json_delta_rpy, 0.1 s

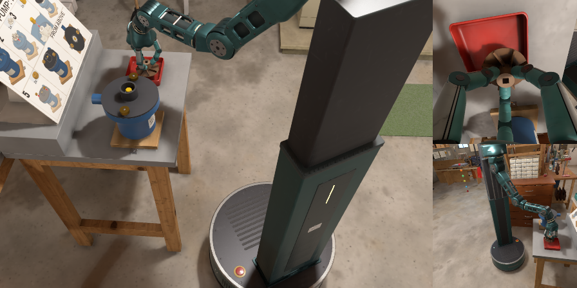R 537 277 78, -1 0 -100, -92 -39 1, 21, tips 0 -18 152, 17 10 153, -17 10 153. Base. Camera -533 507 1050, 54 -25 -81, -42 -91 0

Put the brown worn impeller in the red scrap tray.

{"arm": {"position": {"x": 7.5, "y": 1.0, "z": -0.2}, "grip": 0.04}}
